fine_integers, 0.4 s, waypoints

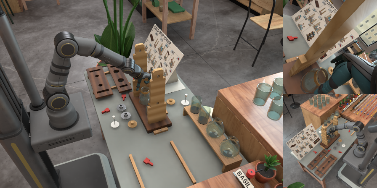R 518 60 145, 0 1 -100, 96 27 0, 60, tips 13 -11 103, 13 87 104, 5 36 65. Base. Camera 169 -904 1011, 24 70 -67, 94 -34 -3
51808,5979,14532,-18985,-24932,-42,5988,1288,-1070,10315,1263,8746,10434,479,3610,6464,0,0,0

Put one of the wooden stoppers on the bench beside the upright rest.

53617,5135,15582,-19162,-24804,-35,3733,1293,621,10428,1262,7373,10490,475,3611,6291,-1,1,1
